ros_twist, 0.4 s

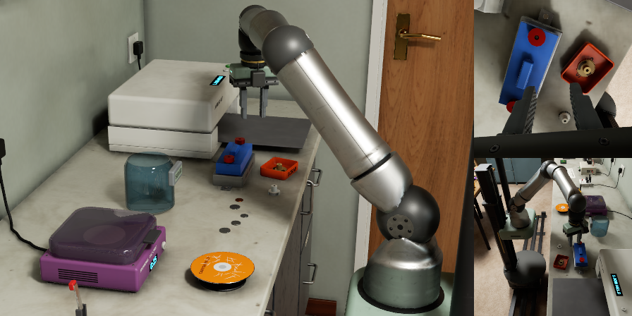R 417 -432 156, 0 0 -100, -90 -44 0, 36. Camera 77 1369 752, 19 -91 -36, -98 -21 1

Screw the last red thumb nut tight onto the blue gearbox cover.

finished: true
